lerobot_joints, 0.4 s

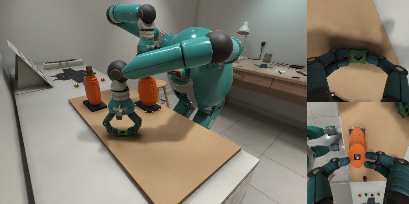R joints 140 41 -80 102 115 -88 91, 401 38 990, 0 0 -100, 100 0 0, 31, tips 0 -26 130, 12 23 131, -12 21 131. L joints 122 53 -100 77 -74 73 8, 609 163 822, 1 -1 -100, 79 -61 1, 36, tips 0 27 129, 12 -26 131, -12 -26 130. Torso joints 375. Base. Camera 853 632 1206, -57 -69 -44, -77 63 1
{"right_j1.pos": 139.5, "right_j2.pos": 40.9, "right_j3.pos": -80.5, "right_j4.pos": 102.2, "right_j5.pos": 115.0, "right_j6.pos": -87.6, "right_j7.pos": 90.8, "right_grip.pos": 25, "right_thumb_x.pos": 0.0, "right_thumb_y.pos": -26.3, "right_thumb_z.pos": 130.0, "right_index_x.pos": 11.5, "right_index_y.pos": 22.6, "right_index_z.pos": 130.8, "right_middle_x.pos": -11.5, "right_middle_y.pos": 21.2, "right_middle_z.pos": 130.7, "left_j1.pos": 121.7, "left_j2.pos": 53.2, "left_j3.pos": -99.8, "left_j4.pos": 76.8, "left_j5.pos": -73.7, "left_j6.pos": 72.7, "left_j7.pos": 8.1, "left_grip.pos": 29, "left_thumb_x.pos": 0.0, "left_thumb_y.pos": 26.9, "left_thumb_z.pos": 129.4, "left_index_x.pos": 11.5, "left_index_y.pos": -26.3, "left_index_z.pos": 130.6, "left_middle_x.pos": -11.5, "left_middle_y.pos": -26.4, "left_middle_z.pos": 130.5, "t1.pos": 375.4, "forward.pos": 0.0, "left.pos": 0.0, "turn_left.pos": 0.0}

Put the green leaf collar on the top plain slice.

{"right_j1.pos": 138.8, "right_j2.pos": 40.6, "right_j3.pos": -82.2, "right_j4.pos": 103.4, "right_j5.pos": 113.9, "right_j6.pos": -85.3, "right_j7.pos": 91.4, "right_grip.pos": 13, "right_thumb_x.pos": 0.0, "right_thumb_y.pos": -19.0, "right_thumb_z.pos": 126.6, "right_index_x.pos": 11.5, "right_index_y.pos": 16.1, "right_index_z.pos": 127.8, "right_middle_x.pos": -11.5, "right_middle_y.pos": 16.0, "right_middle_z.pos": 129.2, "left_j1.pos": 121.5, "left_j2.pos": 53.3, "left_j3.pos": -99.9, "left_j4.pos": 76.9, "left_j5.pos": -73.8, "left_j6.pos": 72.5, "left_j7.pos": 8.1, "left_grip.pos": 29, "left_thumb_x.pos": 0.0, "left_thumb_y.pos": 26.8, "left_thumb_z.pos": 130.1, "left_index_x.pos": 11.5, "left_index_y.pos": -26.4, "left_index_z.pos": 131.3, "left_middle_x.pos": -11.5, "left_middle_y.pos": -25.7, "left_middle_z.pos": 130.6, "t1.pos": 375.7, "forward.pos": -0.2, "left.pos": -0.1, "turn_left.pos": 0.0}
